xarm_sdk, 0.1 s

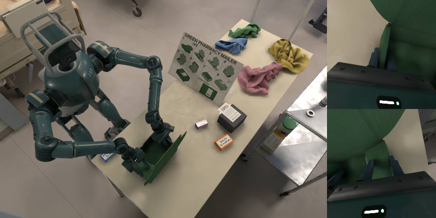R 615 -139 70, 53 5 -85, -8 -99 -11, 45. L 629 66 22, 55 -4 -83, -6 -100 1, 18. Base. Camera 909 -384 1248, -31 43 -85, 81 58 0
right.set_servo_cartesian([615.1, -139.2, 69.6, -172.7, -31.5, -8.4])
right.set_gripper_position(350)
left.set_servo_cartesian([628.6, 66.2, 21.5, 179.2, -33.6, -2.9])
left.set_gripper_position(138)
base.move(0.0, 0.0, 0.0)

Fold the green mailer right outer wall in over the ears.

right.set_servo_cartesian([618.7, -137.1, 62.7, -173.2, -31.2, -7.2])
right.set_gripper_position(348)
left.set_servo_cartesian([628.6, 65.4, 5.8, 179.7, -34.7, -2.9])
base.move(0.0, 0.1, 0.0)
